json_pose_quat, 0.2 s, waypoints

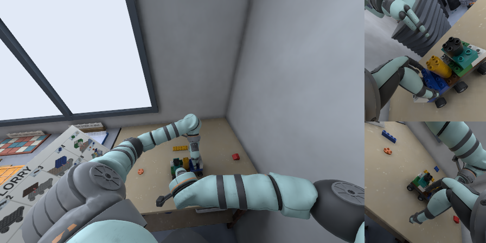R 260 230 111, 0 0 -100, 69 73 0, 50, tips 12 -3 104, 12 82 105, 5 36 62. L 395 264 71, 2 0 -100, 67 74 1, 39, tips 13 -4 105, 12 -73 106, 5 -38 53. Base. Head 40 35. Camera 105 59 623, 58 52 -63, 64 -77 -5
{"right": {"position": [0.260, 0.230, 0.111], "rotation": [0.000, 0.371, 0.929, 0.000], "gripper": 0.050, "thumb": [0.012, -0.003, 0.104], "index": [0.012, 0.082, 0.105], "middle": [0.005, 0.036, 0.062]}, "left": {"position": [0.395, 0.264, 0.071], "rotation": [0.007, 0.360, 0.933, 0.003], "gripper": 0.039, "thumb": [0.013, -0.004, 0.105], "index": [0.012, -0.073, 0.106], "middle": [0.005, -0.038, 0.053]}, "base": [0.000, 0.000, 0.000], "head": [0.698, 0.612]}

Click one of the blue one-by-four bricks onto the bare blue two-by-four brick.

{"right": {"thumb": [0.012, -0.004, 0.104], "index": [0.013, 0.082, 0.105]}, "left": {"position": [0.395, 0.264, 0.063], "rotation": [0.007, 0.360, 0.933, 0.004], "gripper": 0.024, "thumb": [0.015, -0.033, 0.101], "index": [0.015, -0.043, 0.101], "middle": [0.005, -0.037, 0.053]}}
